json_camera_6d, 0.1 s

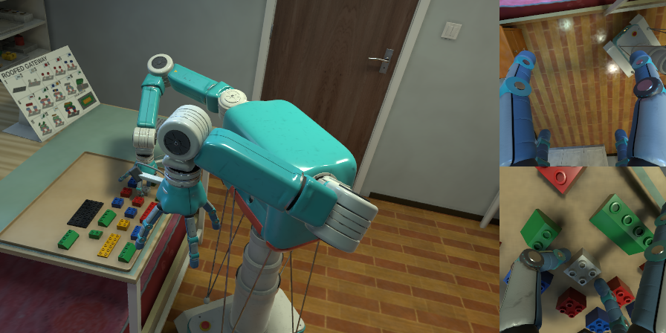R -379 80 1445, -14 82 56, -21 53 -82, 43, tips 0 -27 123, 96 0 109, 0 29 123, -96 0 108. L -129 123 730, -14 83 55, -47 -54 70, 126, tips 0 73 123, 73 0 123, 0 -73 123, -73 0 123. Base. Camera 1702, 14 -82 -55
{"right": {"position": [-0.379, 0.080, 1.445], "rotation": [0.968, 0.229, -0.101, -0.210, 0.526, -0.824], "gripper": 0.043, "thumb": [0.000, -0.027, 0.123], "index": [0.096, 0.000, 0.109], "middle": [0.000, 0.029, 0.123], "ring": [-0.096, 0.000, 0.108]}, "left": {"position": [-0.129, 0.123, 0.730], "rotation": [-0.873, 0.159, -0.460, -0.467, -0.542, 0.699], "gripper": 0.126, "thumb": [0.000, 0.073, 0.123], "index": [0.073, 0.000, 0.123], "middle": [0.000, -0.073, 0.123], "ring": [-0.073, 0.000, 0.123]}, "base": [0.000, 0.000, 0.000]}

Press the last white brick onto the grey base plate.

{"right": {"position": [-0.380, 0.082, 1.447], "rotation": [0.968, 0.230, -0.100, -0.210, 0.526, -0.824], "gripper": 0.022, "thumb": [0.000, -0.015, 0.123], "index": [0.096, 0.000, 0.108], "middle": [0.000, 0.017, 0.123], "ring": [-0.095, 0.000, 0.109]}, "left": {"position": [-0.129, 0.123, 0.730], "rotation": [-0.873, 0.160, -0.460, -0.467, -0.542, 0.699], "gripper": 0.126, "thumb": [0.000, 0.073, 0.123], "index": [0.073, 0.000, 0.123], "middle": [0.000, -0.073, 0.123], "ring": [-0.073, 0.000, 0.123]}, "base": [0.000, 0.000, 0.000]}
